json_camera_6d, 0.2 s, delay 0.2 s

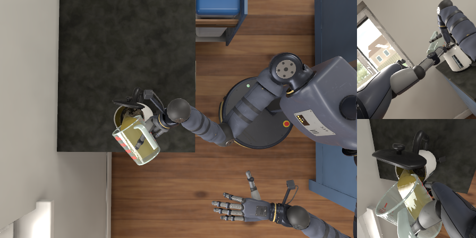R -140 72 909, -66 72 23, -2 -32 95, 96, tips 12 -13 122, 22 109 120, 3 107 122, -15 103 120, -32 93 107. L 191 280 919, -61 -7 79, 78 13 61, 46, tips 114 -52 57, 21 -74 125, 5 -153 102, -18 -145 97, -39 -126 81. Camera 1181, 0 -2 -100
{"right": {"position": [-0.140, 0.072, 0.909], "rotation": [-0.752, -0.620, -0.225, -0.021, -0.319, 0.947], "gripper": 0.096, "thumb": [0.012, -0.013, 0.122], "index": [0.022, 0.109, 0.120], "middle": [0.003, 0.107, 0.122], "ring": [-0.015, 0.103, 0.120], "little": [-0.032, 0.093, 0.107]}, "left": {"position": [0.191, 0.280, 0.919], "rotation": [0.141, -0.990, 0.023, 0.781, 0.125, 0.611], "gripper": 0.046, "thumb": [0.114, -0.052, 0.057], "index": [0.021, -0.074, 0.125], "middle": [0.005, -0.153, 0.102], "ring": [-0.018, -0.145, 0.097], "little": [-0.039, -0.126, 0.081]}}

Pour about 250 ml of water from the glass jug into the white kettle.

{"right": {"position": [-0.140, 0.070, 0.905], "rotation": [-0.758, -0.628, -0.176, 0.004, -0.274, 0.962], "gripper": 0.092, "thumb": [0.011, 0.014, 0.128], "index": [0.023, 0.096, 0.123], "middle": [0.003, 0.097, 0.123], "ring": [-0.014, 0.092, 0.122], "little": [-0.030, 0.086, 0.109]}, "left": {"position": [0.192, 0.279, 0.918], "rotation": [0.141, -0.990, 0.023, 0.781, 0.125, 0.612], "gripper": 0.045, "thumb": [0.113, -0.053, 0.058], "index": [0.021, -0.073, 0.125], "middle": [0.004, -0.153, 0.102], "ring": [-0.018, -0.145, 0.098], "little": [-0.039, -0.126, 0.081]}}
